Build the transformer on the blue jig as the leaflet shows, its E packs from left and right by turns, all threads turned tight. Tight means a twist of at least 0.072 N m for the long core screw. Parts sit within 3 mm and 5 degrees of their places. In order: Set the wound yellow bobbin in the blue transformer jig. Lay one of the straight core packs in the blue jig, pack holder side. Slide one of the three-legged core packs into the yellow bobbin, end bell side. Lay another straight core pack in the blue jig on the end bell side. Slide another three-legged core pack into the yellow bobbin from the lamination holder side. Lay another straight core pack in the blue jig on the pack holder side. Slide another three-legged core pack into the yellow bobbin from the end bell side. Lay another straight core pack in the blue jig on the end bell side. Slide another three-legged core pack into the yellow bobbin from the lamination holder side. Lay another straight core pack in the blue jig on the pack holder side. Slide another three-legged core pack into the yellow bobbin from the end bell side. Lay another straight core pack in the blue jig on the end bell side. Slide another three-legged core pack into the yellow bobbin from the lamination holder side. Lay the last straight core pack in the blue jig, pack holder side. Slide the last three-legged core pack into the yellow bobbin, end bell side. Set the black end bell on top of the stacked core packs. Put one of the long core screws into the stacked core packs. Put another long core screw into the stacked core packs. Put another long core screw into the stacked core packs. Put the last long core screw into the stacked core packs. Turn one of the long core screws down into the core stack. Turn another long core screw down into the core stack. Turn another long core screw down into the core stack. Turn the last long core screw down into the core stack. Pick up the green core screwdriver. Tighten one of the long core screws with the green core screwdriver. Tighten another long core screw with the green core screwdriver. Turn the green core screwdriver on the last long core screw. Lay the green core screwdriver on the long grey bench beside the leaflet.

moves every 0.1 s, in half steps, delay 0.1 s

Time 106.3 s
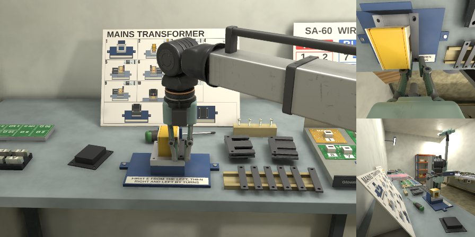C524 R500607444500600500600500495015e518549426

R500502500
hold
hold
hold
R500500500500500500510
R500500500500500500506
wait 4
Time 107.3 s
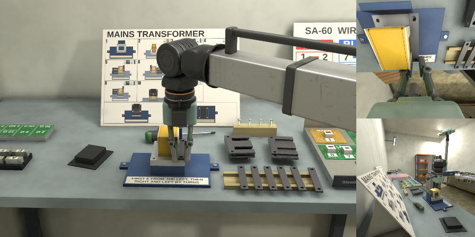C524 R500607444500600500600500495017e518550426

hold
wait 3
R500490500
R500476500
R500452500
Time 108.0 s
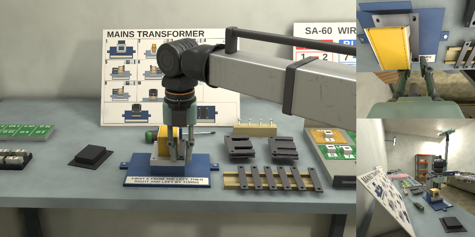C524 R500606444500600500600500495021e518548426

R500432500500502500514
R506424503500508500500
R515426510500518500500
R531446524500534500500
